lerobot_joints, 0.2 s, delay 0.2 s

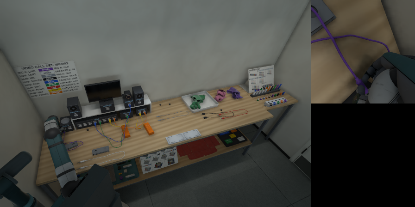R joints 31 57 64 42 -88, 630 -379 35, -12 -63 -77, 59 58 -57, 1, tips 18 34 106, 19 56 108, 7 45 62. Torso joints 575. Base. Camera -524 179 1282, 31 -69 -66, -90 -43 3
{"j1.pos": 30.9, "j2.pos": 56.9, "j3.pos": 63.9, "j4.pos": 41.6, "j5.pos": -88.0, "grip.pos": 1, "thumb_x.pos": 18.3, "thumb_y.pos": 34.0, "thumb_z.pos": 106.4, "index_x.pos": 19.0, "index_y.pos": 56.2, "index_z.pos": 108.1, "middle_x.pos": 6.5, "middle_y.pos": 44.7, "middle_z.pos": 62.2, "t1.pos": 575.1, "forward.pos": 0.0, "left.pos": 0.0, "turn_left.pos": 0.0}

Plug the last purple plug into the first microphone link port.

{"j1.pos": 30.9, "j2.pos": 56.9, "j3.pos": 63.7, "j4.pos": 41.7, "j5.pos": -88.0, "grip.pos": 0, "thumb_x.pos": 18.3, "thumb_y.pos": 40.6, "thumb_z.pos": 103.3, "index_x.pos": 19.9, "index_y.pos": 48.7, "index_z.pos": 103.0, "middle_x.pos": 6.5, "middle_y.pos": 44.8, "middle_z.pos": 62.6, "t1.pos": 575.1, "forward.pos": 0.0, "left.pos": 0.0, "turn_left.pos": 0.0}
